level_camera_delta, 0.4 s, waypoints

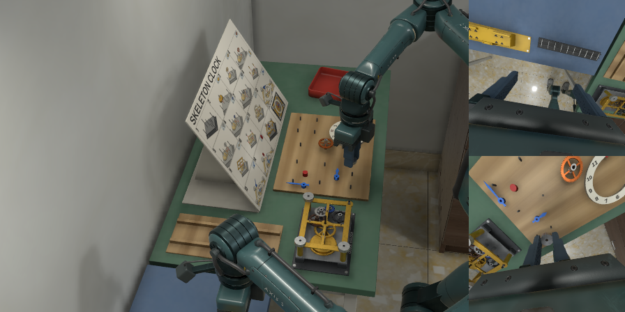R 210 1063 1122, 1 100 0, 55 0 84, 22. L -51 967 634, 0 100 0, 22 0 97, 110. Base. Camera 1139, -4 68 73, 100 7 0

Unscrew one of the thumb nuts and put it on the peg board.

R507538544501596500478 L500500500 B500500500
